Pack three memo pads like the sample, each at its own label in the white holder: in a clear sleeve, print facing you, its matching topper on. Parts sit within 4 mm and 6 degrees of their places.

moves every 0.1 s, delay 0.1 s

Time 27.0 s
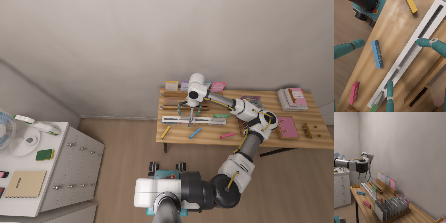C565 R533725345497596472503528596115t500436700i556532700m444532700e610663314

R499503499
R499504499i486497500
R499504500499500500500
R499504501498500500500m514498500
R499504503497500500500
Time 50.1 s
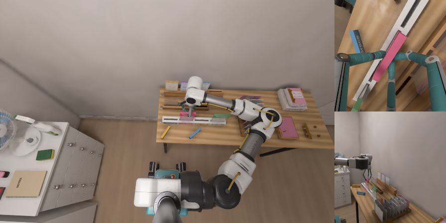C565 R533731355500600491503509600012t500484699i507508697m493508697e611658314

R499505499
R499506499
R498506499
hold
hold
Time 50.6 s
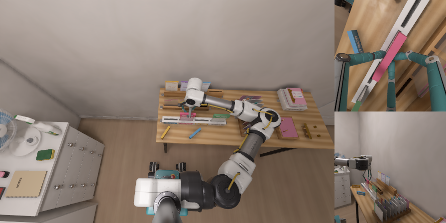C565 R533733355500600491503509600012t500484699i507508697m493508697e611659314

hold
hold
Rt500509498i495494498m504494498
Rt500502499i503498500m497498500
Rt500494500i512503502m488503502
Rt500491500i514505502m486505502
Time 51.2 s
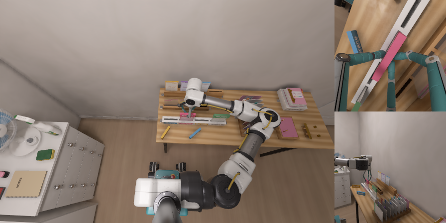C565 R533733355500600491503509600017t500481699i511508698m489508698e611659314

Rt500492501i513505502m487505502
Rt500496501i505503501m495503501
Ri501501500
Rt500501500
R499494499
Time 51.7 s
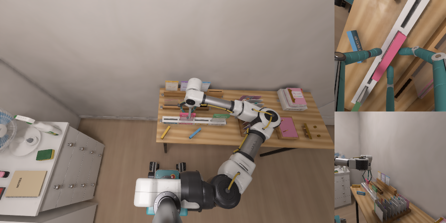C565 R533733355500600491503509600039t500474700i522513700m477513700e611659314

R499484499e502490499
R499476502
R500472506
R500475518t500505500i496497500m505497500
R501480534501500500500t500505499i495497499m506496499
